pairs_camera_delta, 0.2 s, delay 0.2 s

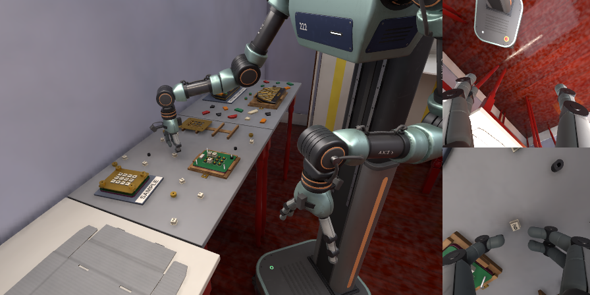R -197 4 1124, 6 85 53, -48 -44 76, 34, tips 0 -26 129, 12 25 130, -12 25 131. L 202 200 616, 6 85 52, 48 44 -76, 126, tips 0 75 145, 12 -74 147, -12 -74 147. Base. Camera 621, -6 -85 -53

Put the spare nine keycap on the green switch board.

R: position x=+1 y=+18 z=+9 rotation rx=+0.0 ry=-0.4 rz=-0.3 grip=-12 thumb thumb_x=+0 thumb_y=+6 thumb_z=+0 index index_x=+0 index_y=-8 index_z=+0 middle middle_x=+0 middle_y=-8 middle_z=+0 | L: position x=+0 y=+0 z=+0 | base forward=+0 left=+0 turn_left=+0.0
